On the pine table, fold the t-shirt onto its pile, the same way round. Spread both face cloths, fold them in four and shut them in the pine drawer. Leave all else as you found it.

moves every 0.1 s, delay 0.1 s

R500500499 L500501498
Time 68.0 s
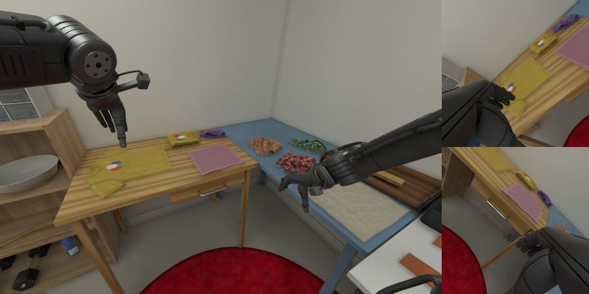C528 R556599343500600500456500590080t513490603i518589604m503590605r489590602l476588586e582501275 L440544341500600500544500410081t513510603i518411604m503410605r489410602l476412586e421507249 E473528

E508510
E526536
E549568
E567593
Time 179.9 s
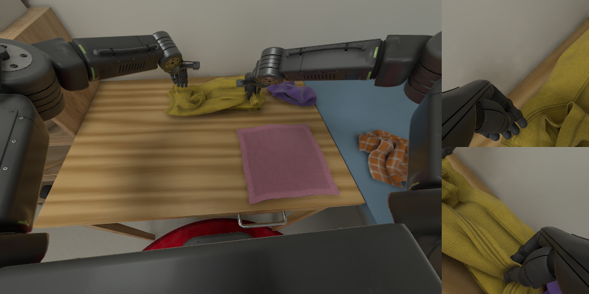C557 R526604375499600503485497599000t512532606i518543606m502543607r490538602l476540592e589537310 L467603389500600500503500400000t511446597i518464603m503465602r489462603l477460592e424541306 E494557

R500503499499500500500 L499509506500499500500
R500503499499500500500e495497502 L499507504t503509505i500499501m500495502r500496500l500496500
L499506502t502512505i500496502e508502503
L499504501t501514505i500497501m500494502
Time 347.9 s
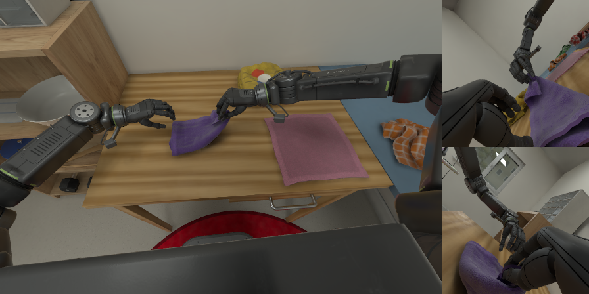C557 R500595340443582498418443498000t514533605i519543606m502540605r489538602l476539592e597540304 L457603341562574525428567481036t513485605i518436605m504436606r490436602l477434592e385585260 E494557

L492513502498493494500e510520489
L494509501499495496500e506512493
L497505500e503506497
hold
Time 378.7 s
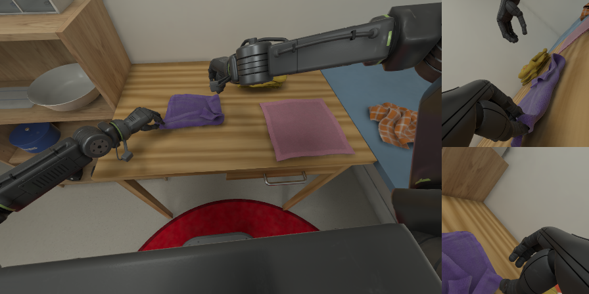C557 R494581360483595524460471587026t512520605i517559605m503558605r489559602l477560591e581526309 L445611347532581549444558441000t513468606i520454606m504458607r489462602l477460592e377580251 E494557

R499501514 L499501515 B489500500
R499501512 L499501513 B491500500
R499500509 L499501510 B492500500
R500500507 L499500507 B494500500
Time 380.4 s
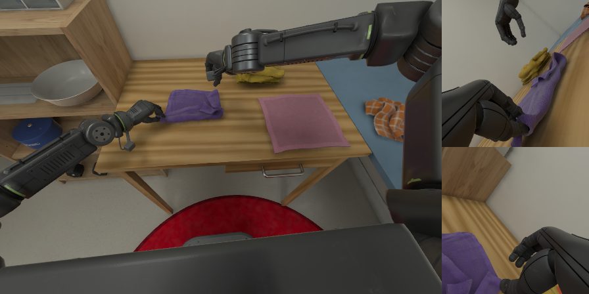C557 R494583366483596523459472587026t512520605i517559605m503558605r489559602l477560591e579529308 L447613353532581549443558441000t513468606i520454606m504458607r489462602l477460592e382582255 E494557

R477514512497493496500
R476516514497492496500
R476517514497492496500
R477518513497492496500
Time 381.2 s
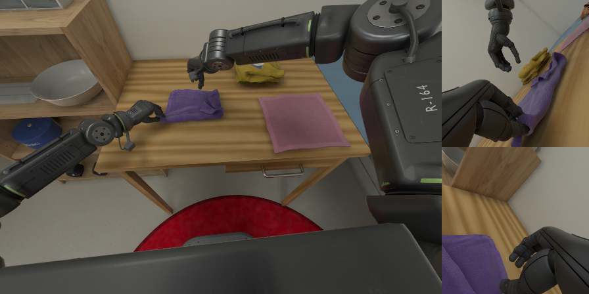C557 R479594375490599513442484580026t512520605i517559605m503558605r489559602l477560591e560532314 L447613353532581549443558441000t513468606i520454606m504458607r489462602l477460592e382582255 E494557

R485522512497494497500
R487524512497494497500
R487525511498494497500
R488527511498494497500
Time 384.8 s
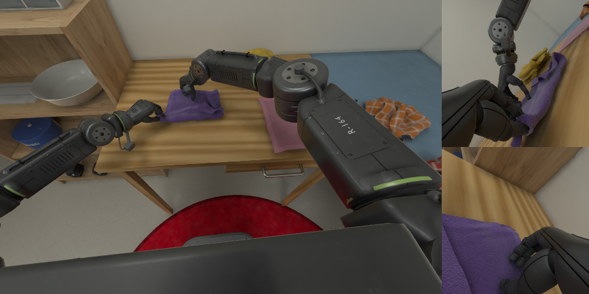C557 R469616384497600503429495571026t512520605i517559605m503558605r489559602l477560591e539556315 L447612353531581549443558442000t513469606i520454606m504458607r489462602l477460592e382582255 E494557

R501502498 L502490497505501511500
Rt501500500 L503488496505502512500
L503487496506501513500
R501503499 L503487495506501514500
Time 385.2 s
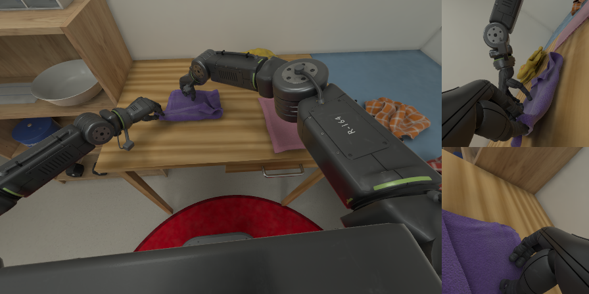C557 R469617384497600503429495570026t512520604i517559605m503558605r489559602l477560591e539556315 L447609352523582552436553445000t513468606i520454606m504458607r489462602l477460592e381581255 E494557

L503489495507500514500
R501502499 L502490495507500514500
L503492495507500514500
L503492494507500514500
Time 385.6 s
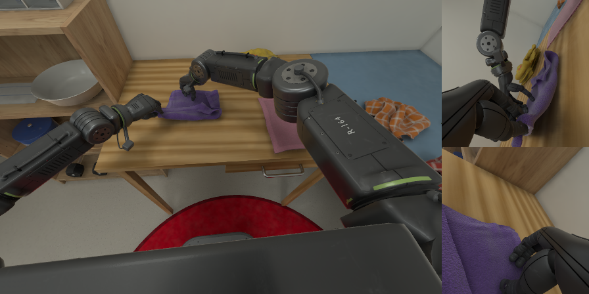C557 R469617384497600503429495570026t513520604i517559605m503558605r489559602l477560591e538557315 L447605351511580558428547449000t514468606i520454606m504458607r489462602l477460592e381582255 E494557

L503494493507499514500
L503494493507499513500
R501503499 L503495493508498513500
L503495492508498513500
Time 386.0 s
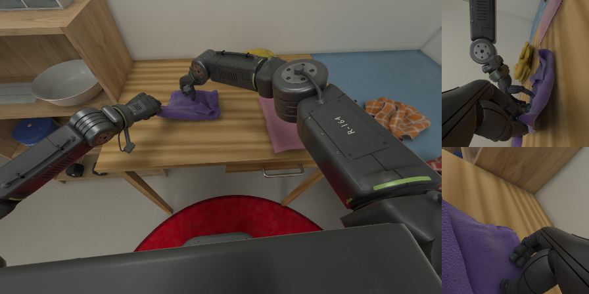C557 R469617384497600503429495570026t513520604i517559605m503558605r489559602l477560591e538557315 L447603350500577564422540452000t514468606i520454606m504458607r489462602l477460592e382583254 E494557

R501502499i501499499 L503496492508498513500
L503497492508497513500
L503499492508497512500
Ri500501500 L503499493507498510500
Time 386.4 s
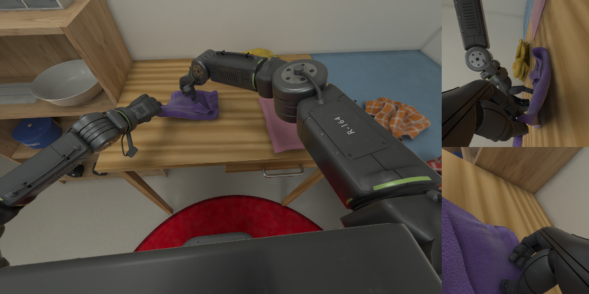C557 R469617384497600503429495571025t513520604i518558605m503558605r489559602l477560591e538557315 L448601347486569571417531454000t514468606i520454606m504458607r489462602l477460592e383585253 E494557

Ri499501501 L502500494506498508500
L501500495504498506500
R501503499
hold
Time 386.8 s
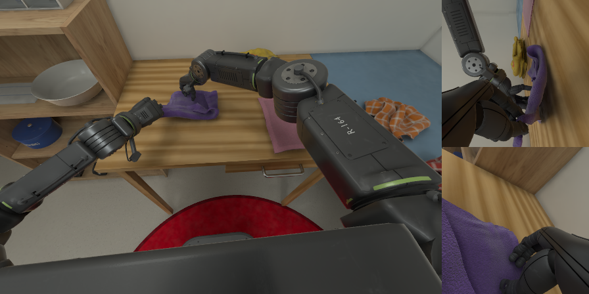C557 R469617384497600503429495571026t513520604i518558605m503558605r489559602l477560591e538557315 L448600346478562576415527454000t514468606i520454607m504458607r489462602l477460592e384588252 E494557

R501502499t501499501
Rm500501501
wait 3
R501503499 Lt502475489i497514495m500508496r500498500l500498500
Rt501499500 L501501499t500490495i498502498m499497498r499490501l498492501
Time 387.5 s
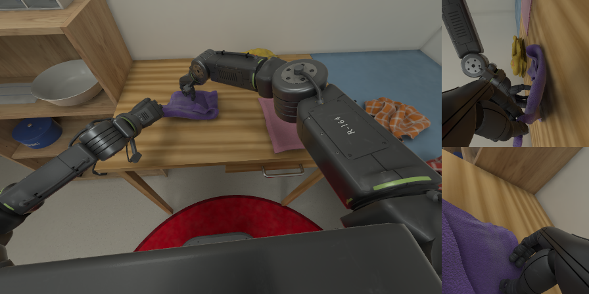C557 R469617384497600503429495570026t513520605i517558605m503559606r489559602l477560591e538557315 L448600345477561576415526453000t514468606i520454607m504458607r489462602l477460592e384588252 E494557

Rm500500499 Lt499507499i499489500m499485499r499483501l499480501
Lt499513499i499486500m499482499r500483500l499480500
L501501499t499515499i499487497m499484499l501486499
Lt500511500i500491498m500492500r501492499l501495499
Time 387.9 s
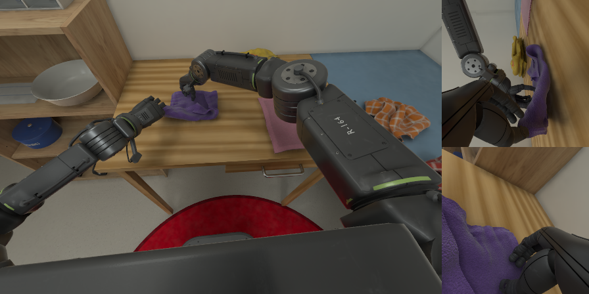C557 R469617384497600503429495571026t513520605i517558605m503559605r489559602l477560591e538557315 L448600345477561576415526453019t513476605i518445607m504444605r489445603l475442593e384588252 E494557

Lt500504500i500496499l501497499
Li500499500
L501501499t500499500m500501500
Rt501499500 L501502499
L501503498
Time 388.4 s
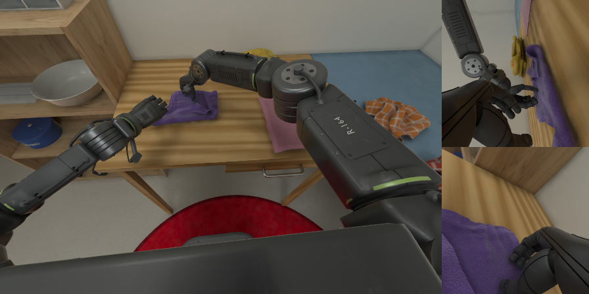C557 R469617384497600503429496571026t513520605i517558605m503559605r489559602l477560591e538557315 L448600345477561576415526453031t513483605i517439605m504439605r489439602l476438592e384588252 E494557

L501503498
L501503498
hold
L501502499
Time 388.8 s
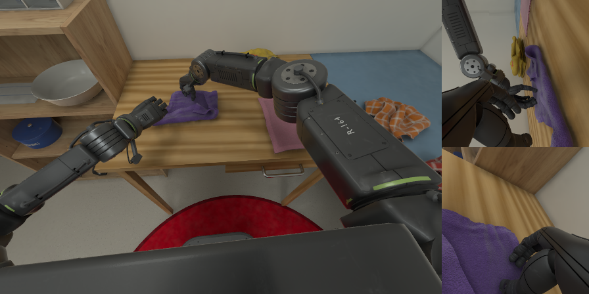C557 R469617384497600503429495571026t512520604i517558605m503559605r489559602l477560591e538557315 L448601345477561576415526453030t513482604i517439605m503439605r489439602l476437592e384589251 E494557

hold
Rt501500500
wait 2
L499502495t500499500i500499500r500502500l500502500
L497504491t500493499i500502500m500502500
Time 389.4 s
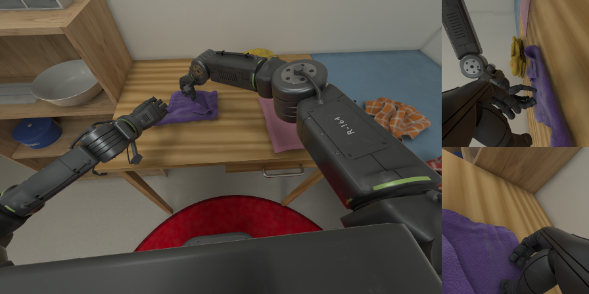C557 R469617384497600503429495571026t513520604i517558605m503559605r489559602l477560591e538557315 L448601345477561576415526453030t513482604i517439605m503439605r489439602l476437592e384589251 E494557

L494506485t500498500i500501500
L492507481t500495499i500502500
L491506480t501488497i500506499m500504499
L490505481t500499500i501500500m500501500
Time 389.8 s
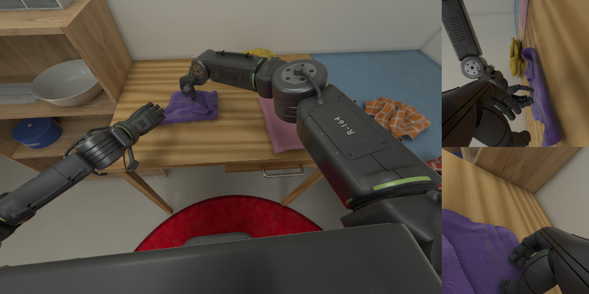C557 R469617384497600503429495571026t513520604i517558605m503559605r489559602l477560591e538557315 L446603340477561576415526453024t513478604i517441605m503441605r489441602l476439592e382588247 E494557

Ri501500500 L491501485499500498500t500504501i500500501
R501502499 L493497489497500496500
L494492492494499493500m500499500
Ri500501500 L494489494491498490500
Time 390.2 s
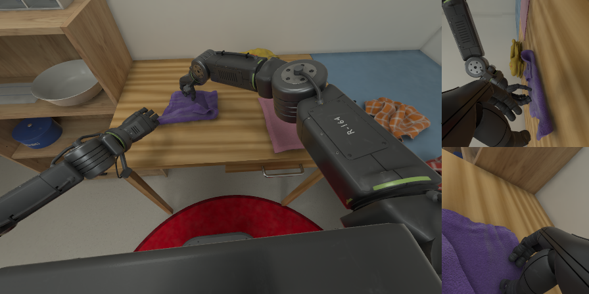C557 R469617384497600503429495571026t512520604i518558605m503559605r489559602l477560591e538557315 L443603336478562575416527453023t513478604i518441606m503442605r489441602l476439592e379584241 E494557

R501503499t502500501 L495485496489498488500
L496484497488498487500
L497483498488498487500
L498484499488497487500
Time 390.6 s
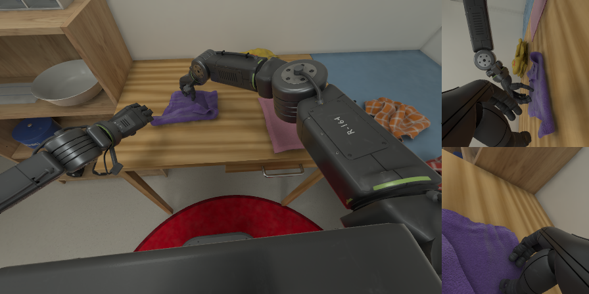C557 R469617384497600503429495571026t513520605i518559605m503559605r489559602l477560591e538557315 L441598334486574566421532447025t513479604i517442606m503442605r489441602l476439592e376577241 E494557

R501503499 L499484501488497488500
L500485503489497489500
Rt501499500 L500485506489497490500
L500486508490497490500
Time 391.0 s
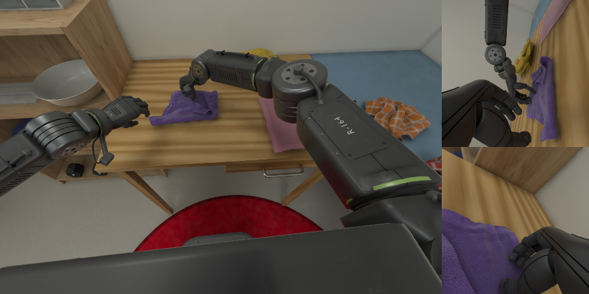C557 R469617384497600503429496571026t513520605i518559605m503559605r489559602l477560591e538557316 L441594334494582556427534441025t513479604i517442606m503442605r489441602l476439592e375573243 E494557

R501502499 L501485511489496490500
Rt501499500 L501485514489496491500
L502485516489495491500
R501503499 L503485517489495492500
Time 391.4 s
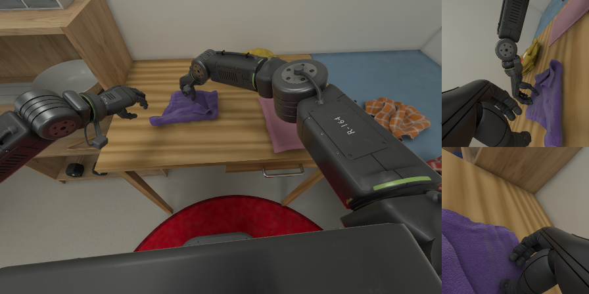C557 R469617384497600503429496571026t513520605i518559605m503559605r489559602l477560591e538557315 L441589338502590544434534433025t513479604i517442606m503442605r489441602l476439592e376572248 E494557

Rt501499500 L503486517490495493500
L503487516491496494500
L503490513493497495500
R501502498 L503493510495498497500
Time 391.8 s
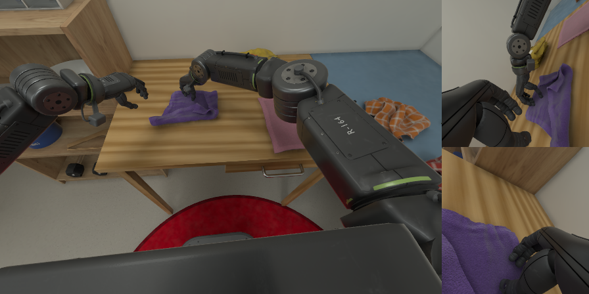C557 R469617384497600503429495571026t513520604i518559605m503559605r489559602l477560591e538557315 L442584343507594533441531426025t513479604i517442606m503442605r489441602l476439592e379574256 E494557

hold
Ri500499500
R501503499 L501499500
L501500499500500500500
